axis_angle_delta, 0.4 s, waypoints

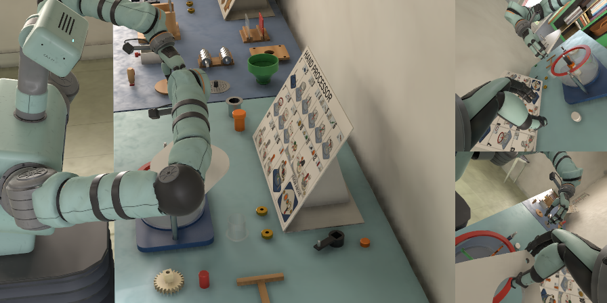R 408 17 206, 0 0 -100, 0 100 0, 44, tips 12 -1 105, 20 55 105, 5 55 105. L 415 238 207, 13 -22 -97, -49 84 -25, 40, tips 13 -13 105, 20 -66 106, 5 -66 106. Base. Camera 349 -1395 1082, 9 83 -55, 99 -13 -4

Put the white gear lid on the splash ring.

right position: -3.6 7.0 -1.5; rotation: 0.64 0.72 0.28 0.1; gripper: 2.9; thumb: 0.2 4.2 -0.6; index: -0.3 -2.0 -0.8; middle: 0.0 -1.8 -0.9
left position: 0.0 0.0 0.0; thumb: 0.0 0.1 0.0
base: 0.0 0.0 0.0
